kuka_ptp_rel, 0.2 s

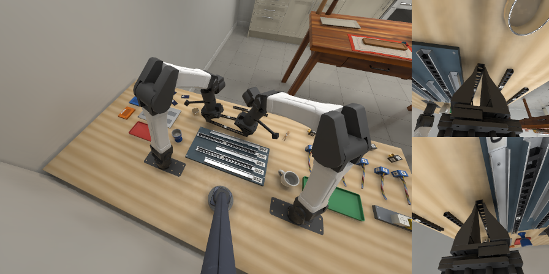R joints 43 24 93 50 80 -41, 345 -30 36, 2 27 -96, -100 9 0, 14. L joints 19 12 109 55 76 -75, 364 194 36, -2 -25 -97, 100 -8 0, 14. Camera -96 25 631, 49 19 -85, 36 -93 0

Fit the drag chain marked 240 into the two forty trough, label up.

R: PTP_REL {A1 -0.19, A2 -4.00, A3 -0.29, A4 4.64, A5 -0.17, A6 -0.95}
R: GRIP(3.9)
L: PTP_REL {A1 2.41, A2 -3.18, A3 -1.61, A4 4.08, A5 0.00, A6 3.28}
L: GRIP(3.9)
